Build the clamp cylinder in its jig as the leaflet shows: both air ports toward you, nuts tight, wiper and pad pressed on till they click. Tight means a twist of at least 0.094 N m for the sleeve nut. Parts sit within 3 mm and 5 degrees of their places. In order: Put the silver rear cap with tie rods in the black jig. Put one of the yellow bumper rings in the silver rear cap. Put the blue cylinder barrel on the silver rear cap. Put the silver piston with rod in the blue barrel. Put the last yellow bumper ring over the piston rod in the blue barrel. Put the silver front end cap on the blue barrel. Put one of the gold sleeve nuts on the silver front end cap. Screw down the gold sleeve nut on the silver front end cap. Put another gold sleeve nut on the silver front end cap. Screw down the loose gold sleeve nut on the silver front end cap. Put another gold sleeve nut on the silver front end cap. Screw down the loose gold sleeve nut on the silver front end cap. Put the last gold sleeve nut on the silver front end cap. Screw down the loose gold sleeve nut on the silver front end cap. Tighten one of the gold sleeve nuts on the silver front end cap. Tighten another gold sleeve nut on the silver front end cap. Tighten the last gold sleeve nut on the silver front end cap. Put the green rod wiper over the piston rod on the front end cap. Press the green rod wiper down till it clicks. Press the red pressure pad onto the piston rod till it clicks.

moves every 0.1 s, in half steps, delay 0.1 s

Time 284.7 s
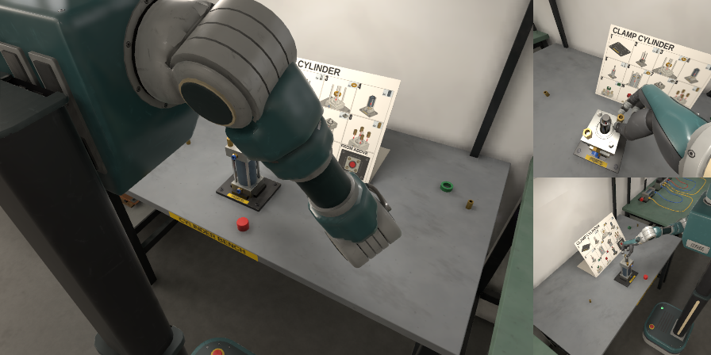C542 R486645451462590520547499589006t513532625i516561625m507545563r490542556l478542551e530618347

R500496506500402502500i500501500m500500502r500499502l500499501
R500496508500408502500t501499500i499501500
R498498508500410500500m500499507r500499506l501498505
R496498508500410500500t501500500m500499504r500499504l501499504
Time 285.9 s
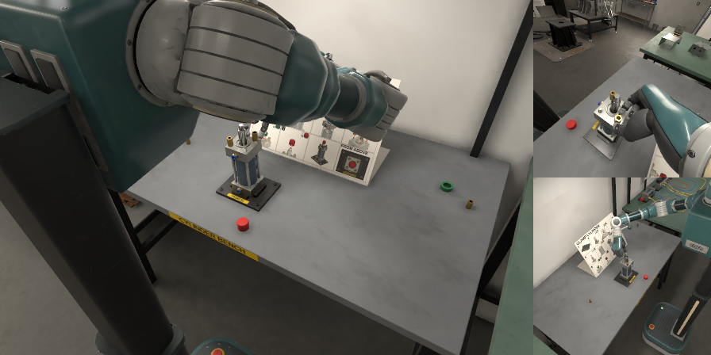C542 R484644452485590460405498532009t515530625i515564625m507543574r490541565l478539559e539590390

hold
hold
R496500500498502498500t500503500i500498500
Rt500506500i501495500
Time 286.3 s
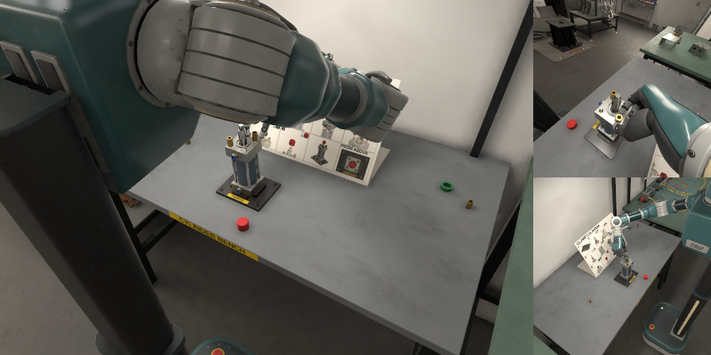C542 R485644452485590459405499532008t515530625i515563625m507543574r490541566l479539559e538590390

R498500500500502500500i501495500
R498500500502504500500t500501500i501495500
R496500500500506500500i500495500
R496498498500514500500
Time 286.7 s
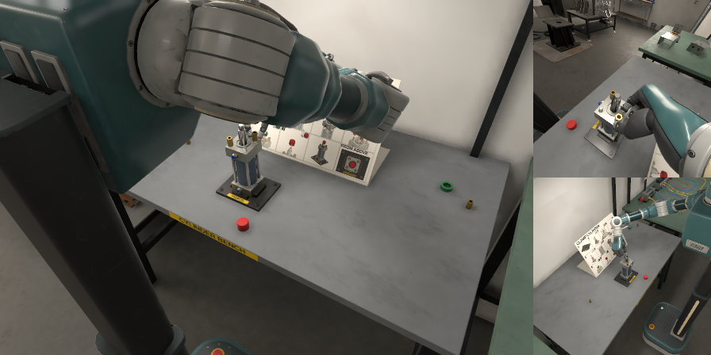C542 R485644452484590460406499535004t515532625i516558626m507543574r490541566l479539559e539590389

R500500498500540500500t500508498i500496498m500500499
R504500494500570498500t501513496i501494497m500500497r500500498l500500498
R506500492500592498500t502517495i502491496r500500497
R502500490500602500500t502514496m500500497r500500497l501500497
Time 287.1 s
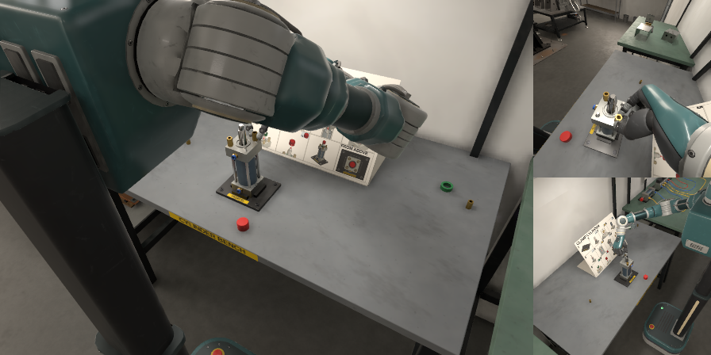C542 R485644452473590467423500563001t514534624i516557625m507543572r490541565l479540558e544593381

R500500492500600500500i502489496m500500497r500500497e524534396
R496500492500594500500t502511497m500500497r500500497l501500498e501542410
R494500492500592500500t503511497i501488496m500500497r500500497l500500498e479552422
R494500492502592500500e457564429
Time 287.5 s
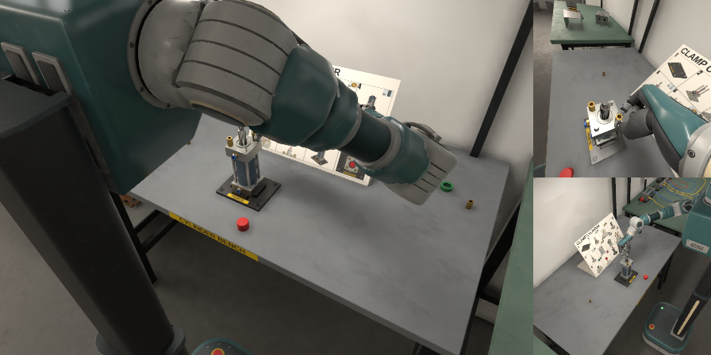C542 R486644451458590491479500598001t513535624i516558625m507544569r490540561l479540555e550599361

R492502492502594500500m500500497r500501497l500500498e427578439
R490502494500600498500
R490500494500608498500m500500497r500501498l500501498
R490500494500608498500
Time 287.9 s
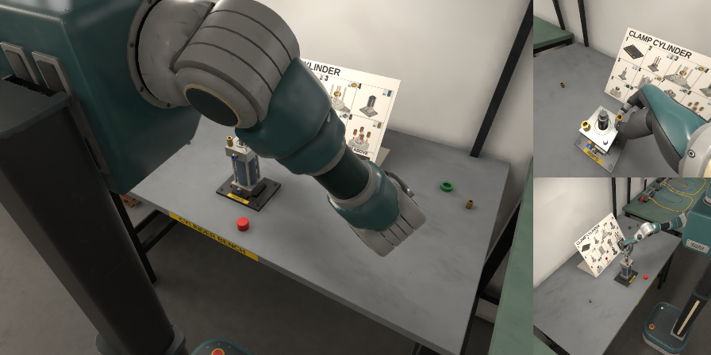C542 R486644451461590519544500590001t513535624i516558625m507544566r491541558l479540553e537613348

R490500494500596500500t504512496m500501498r499501498e368556506
R492500498500562498500
Rm500501499r499501499l500501499
hold
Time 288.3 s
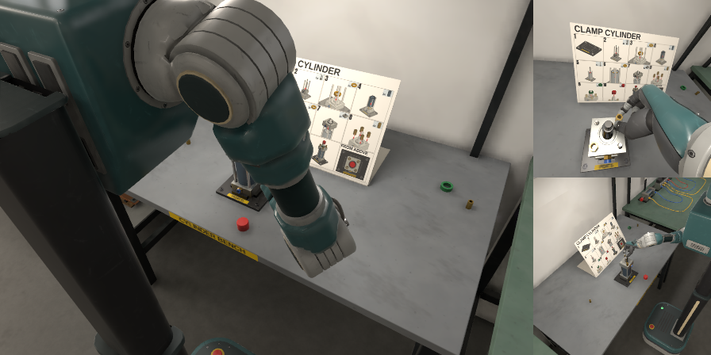C542 R486644450477590538585500553001t513535624i516558626m507545563r490542556l478541552e513625347

R498502500498500500500
hold
hold
R496500502498486498500t503506498i501494498
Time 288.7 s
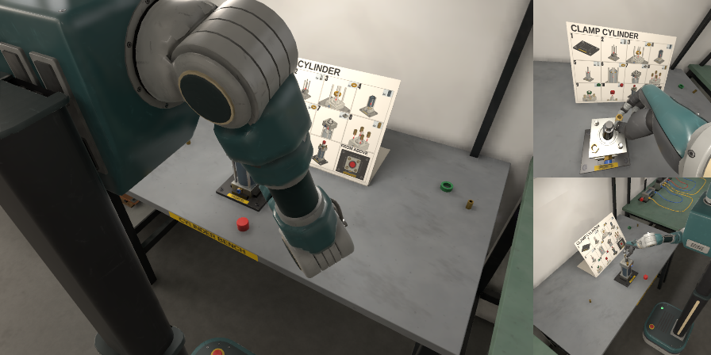C542 R486644450477590537585500553001t513535624i516558625m507545563r490542556l478542551e512625347

R498502502498468498500t500499500i500499500
R500502504500444500500i500501500
R500502506500424500500t500499500i500502500e606454496
R502502506498406500500t500498500i500502500
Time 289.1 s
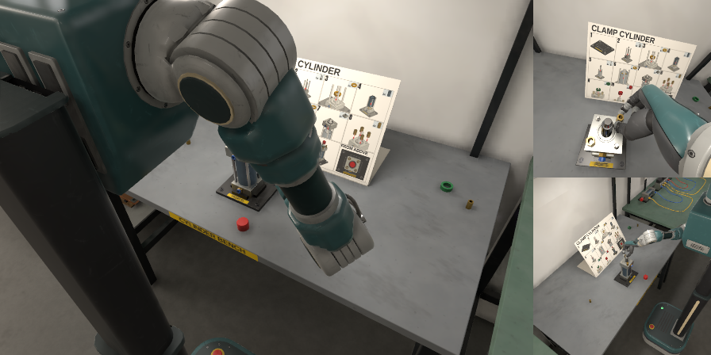C542 R486645451468590530568500574004t513533624i516559626m507545563r490542556l478542551e520622346

R502500506498398500500t500497500i500502500
R502498506500400502500t500496500i499503500
R500498506500404502500m500500501
R498498508500408500500t501499500m500500503r500498503l500499503
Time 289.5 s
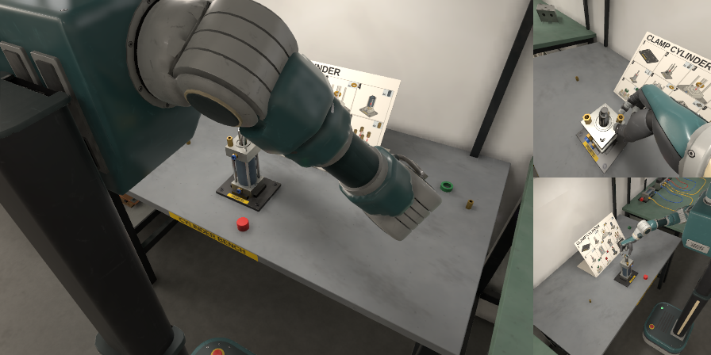C542 R485645451457590503507500600009t513529624i515562626m507545563r490542556l478542551e543608352

R498498508500410500500m500499507r500498506
R494498508500408502500t501501500m499499504r500498506l501497504
R492498506500400502500m499498505r500500503l501499504
R488496506500394502500m500499504r500500502l501499504
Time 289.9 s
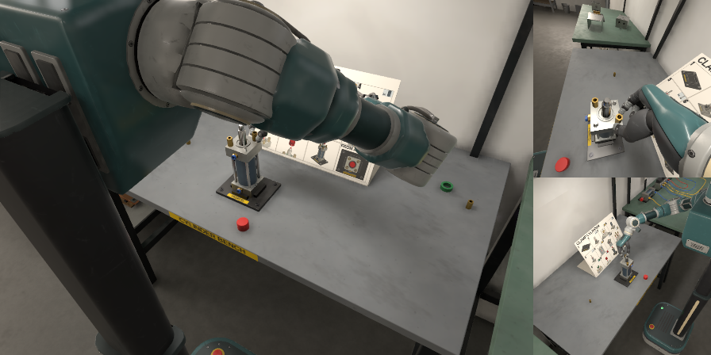C542 R485645452466590474439500579009t514530624i515564626m506543569r490540562l478539556e549594372

R488496506500396500500r500500502l500501503
R490496504498414500500m500500502l500500502
R492498500498448500500m500501502r500500502
Rr500500502
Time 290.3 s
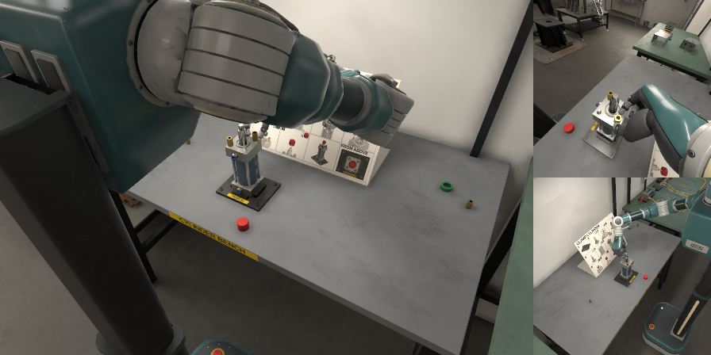C542 R484644453485590460406499533009t514530624i515564626m507543573r490540564l478539559e539590390

hold
Rt501500500
hold
hold
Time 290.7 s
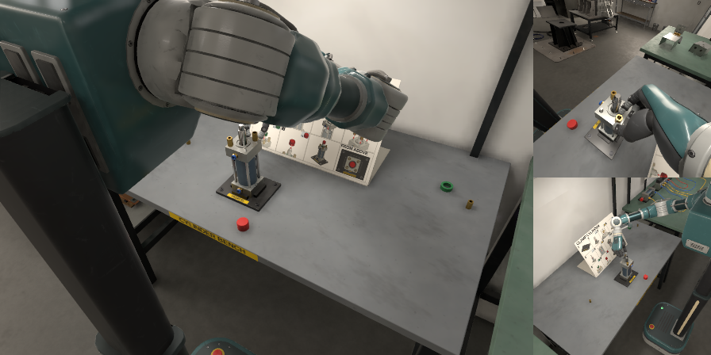C542 R485644452485590459405499532009t515530624i515564626m507544574r490540566l478539559e538590390

hold
R498498498t500504500i501494500
R500500498500502500500t500505500i501493500
R500500498500504500500t500505500i501493500
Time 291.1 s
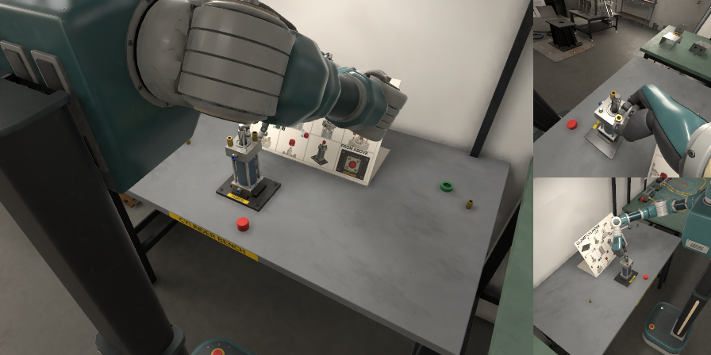C542 R484644452486590459405499532006t515531624i515561626m507544574r490540566l478539559e538590390

R498500500500504500500t500499500i501493500
R496500500500506500500t500503499i501495498
R498500498500514500500t500508497i501491496m500500498r500501498l501500499
R502500496500540498500t501514496i502489495m500500497r500500497l501500497
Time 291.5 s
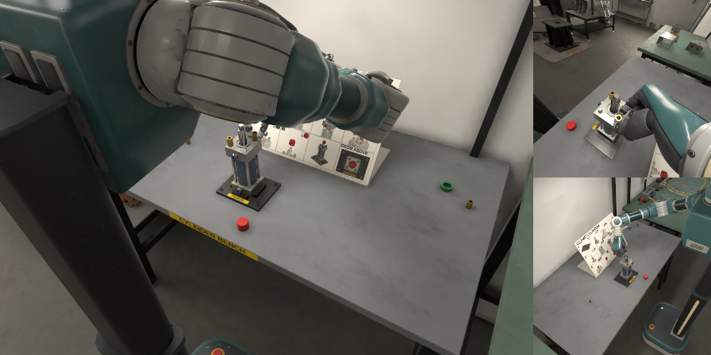C542 R484644452484590460407499536003t515532625i516556626m507544574r490540566l478539559e539590389

R504500496500570498500m500500497
R504500494500592500500m500500497r500500497l501500497
R502500490502602500500t502512497m500500497r500500497
R500500490502600500500t502511497m500500497l501501498e524534396
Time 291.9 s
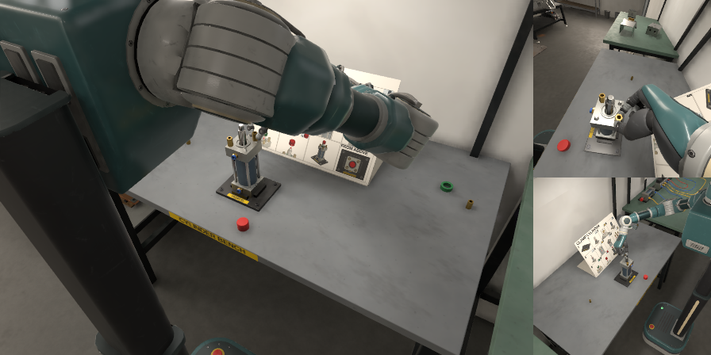C542 R485644452467590472435500576001t515534624i517557626m507544570r490540562l479539556e547594376

R498500492500594500500m500500497r500501497l500500498e501542410
R496500492500592500500e479552422
R494500492500592500500m500500497r500501497l500500498e457564431
R492502492500594500500e427578439
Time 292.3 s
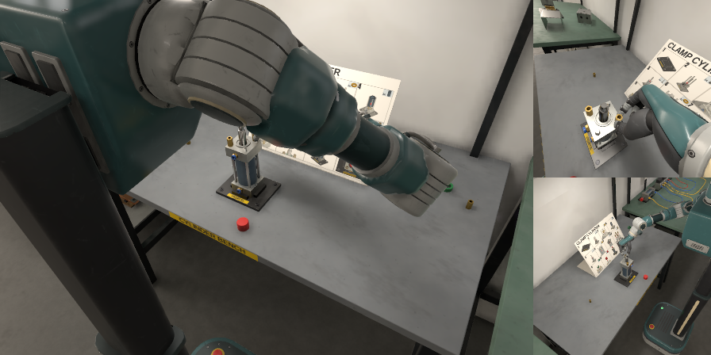C542 R486644451457590501503500600001t514534624i517557626m507544566r490541558l479539553e547604354

R490502492500600498500t503510497m500500497r500501498l500501498
R490500492500608498500
R490500494500606498500
R490500494500596498500t504510497m500501499r500501499l500501499e368558508
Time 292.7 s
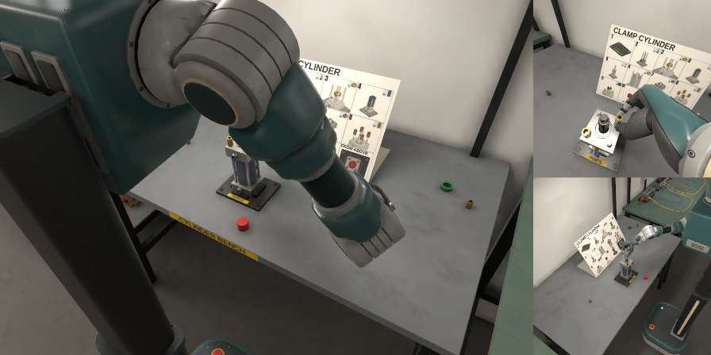C542 R486644450465590526561500580001t514534624i517557626m507544563r490542557l478540551e530617347

R492500498500562498500
hold
hold
hold
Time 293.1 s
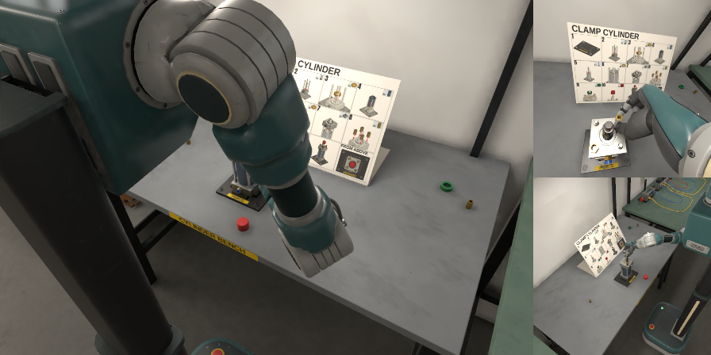C542 R486644450477590537585500553002t514534624i517557626m507545563r490542556l478541551e513625347

R494500500
Rt504509497i501490496
R494500502498490500500t502504499i501496499
R496502502498474500500t500499500i501500500
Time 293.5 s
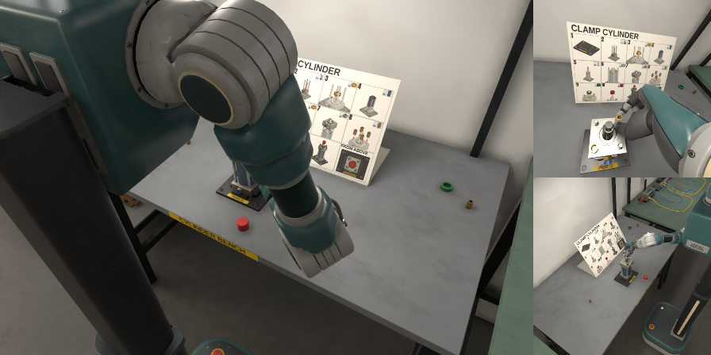C542 R486644450476590536584500555002t514534624i516558626m507545563r490542556l478541551e513625347

R500502504500450500500i500501500
R500502504500428500500t500498500i500501500e602458494
R502500504500410500500t500497500i499501499
R502500506498398500500t500496500i500503499
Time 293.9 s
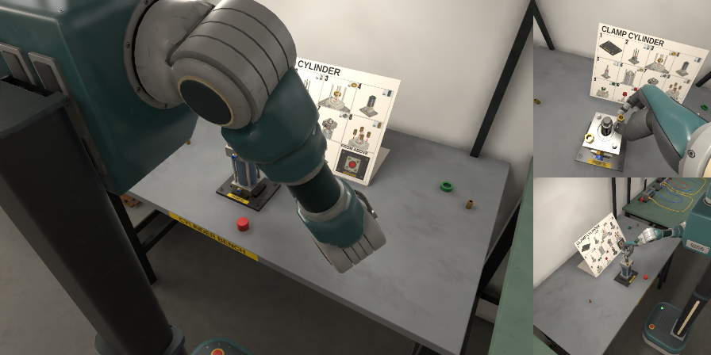C542 R486645451465590526558500581005t514532624i517560626m507545563r490542556l478541551e524621346

R500500506500398500500i499504500
R500498508500402502500t500499500m500500501r500500501
R498498506500408502500t500501500i499502500m500500502r500498503l500500503
R498496508500410500500t501501500m500499507r500498506l501497504
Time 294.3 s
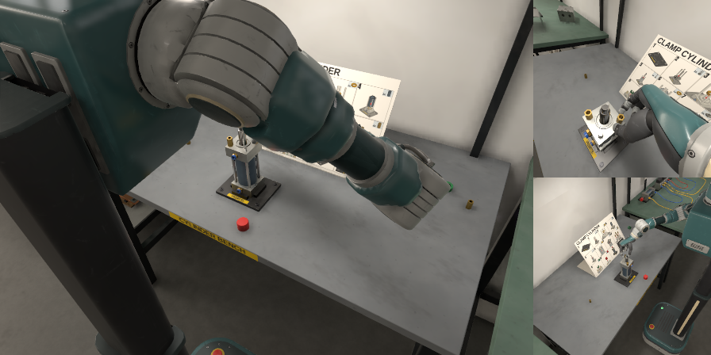C542 R485645451457590494486500599010t514529624i516564626m507545564r490542557l478541551e549601358

R496498506500408500500m500499504r500499504l501498505
R494498508500402502500m499499507r500500503
R490498506500396502500m499500505r500500502l500500502
R488496506500396502500m500500505r500500502l500500502
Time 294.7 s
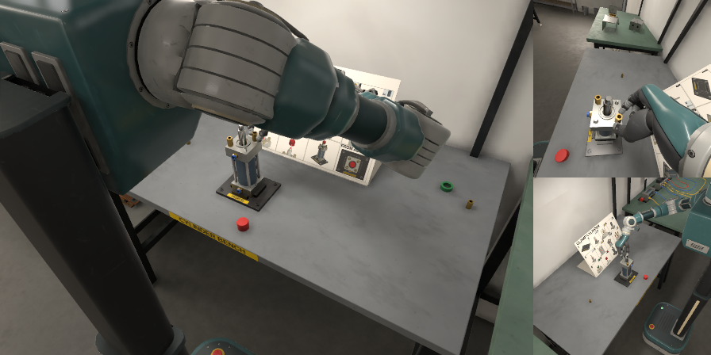C542 R485645452470590470428500570009t515530624i515564625m506543571r490541562l479539556e547593376

R488496504500408500500m500500502r500500502
R492496500500440500500m500500502r500500502l500500502
Rr500500502
Rr500500502l500500502
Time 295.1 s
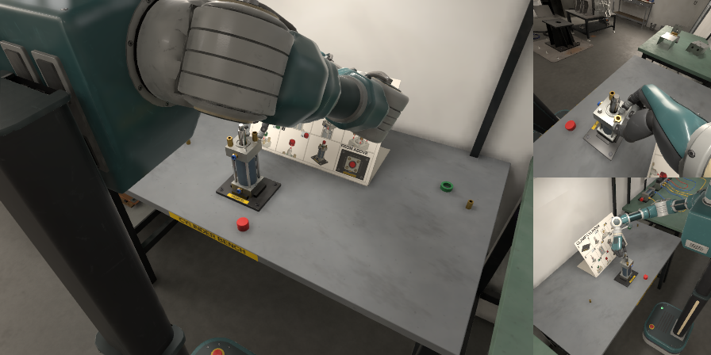C542 R484644452485590460405499532009t515530624i515564625m506543574r490540564l478539558e539591389

hold
hold
hold
Rt500502500i500497500
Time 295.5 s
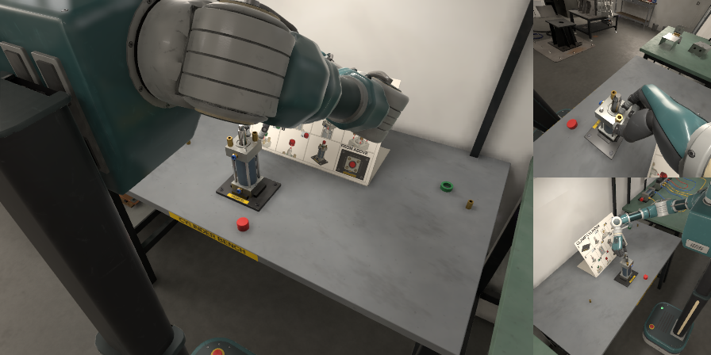C542 R485644452485590460405499532009t515530624i515564625m506543574r490541566l478539560e539590390

R498500500500502500500t500504500i500495500
R498500500500504500500t500504500i500495500
Rt500504500i501495500
R496500498500506500500t500499500i501495500
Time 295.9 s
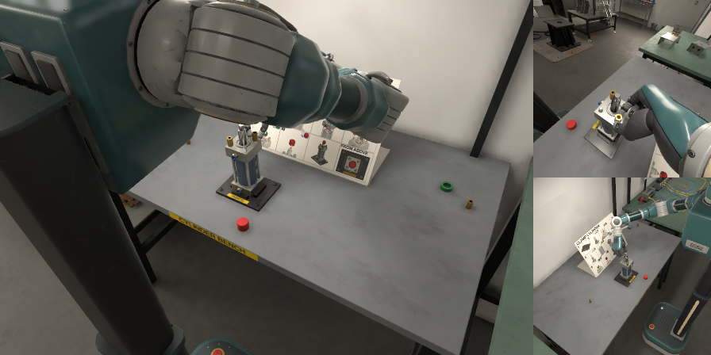C542 R485644452485590460406499534003t515533624i516559626m506543575r490541566l478539560e539591389

R496500498500514500500
R500500496500540498500t500505499i500496499m500500499l501500499
R504502496500570498500t501511497i501493497m500500497r500500497l501500498
R506502492500592500500t501515496i501491496l501500497
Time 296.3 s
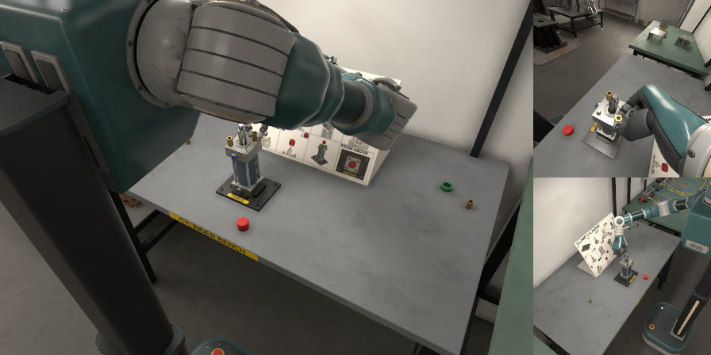C542 R485644452478590463414500550003t515532624i516556626m506544574r490541566l479539559e541592385

R504502490500602500500t502513496m500500497r500500497
R500500492500600500500i502489496m500500497r500500497l501500497e524532398
R498500492500594500500m500500497e501540410
R494500492500592500500m500500497r499500497l500500498e479552422
